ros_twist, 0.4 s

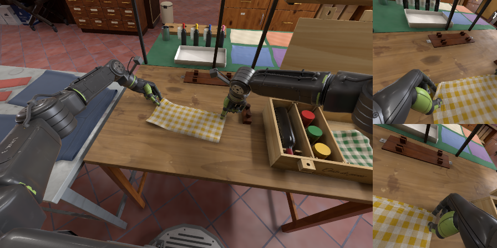R 588 -80 27, -20 25 -95, 87 -40 -28, 9, tips 15 30 124, 15 64 126, 6 44 75, -10 40 66, -21 39 60. L 626 209 27, -36 -62 -70, -92 13 36, 8, tips 15 -30 124, 15 -63 125, 6 -43 74, -10 -40 66, -21 -39 59. Base. Head 8 50. Camera 100 12 529, 63 9 -77, 14 -99 0

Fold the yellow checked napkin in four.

right_twist: {linear: {x: 0.017, y: -0.003, z: 0.011}, angular: {x: 0.00, y: 0.00, z: 0.00}}
right_gripper: {position: 0.008}
right_thumb: {thumb_x: 0.000, thumb_y: 0.000, thumb_z: 0.000}
right_index: {index_x: 0.000, index_y: 0.000, index_z: 0.000}
right_middle: {middle_x: 0.000, middle_y: 0.000, middle_z: 0.000}
right_ring: {ring_x: 0.000, ring_y: 0.000, ring_z: 0.000}
right_little: {little_x: 0.000, little_y: 0.000, little_z: 0.000}
left_twist: {linear: {x: 0.020, y: 0.004, z: 0.011}, angular: {x: 0.00, y: 0.00, z: 0.00}}
left_gripper: {position: 0.008}
left_thumb: {thumb_x: 0.000, thumb_y: 0.000, thumb_z: 0.000}
left_index: {index_x: 0.000, index_y: 0.000, index_z: 0.000}
left_middle: {middle_x: 0.000, middle_y: 0.000, middle_z: 0.000}
left_ring: {ring_x: 0.000, ring_y: 0.000, ring_z: 0.000}
left_little: {little_x: 0.000, little_y: 0.000, little_z: 0.000}
cmd_vel: {linear: {x: 0.000, y: 0.000}, angular: {z: 0.000}}
head: {pan: 0.00, tilt: 0.00}
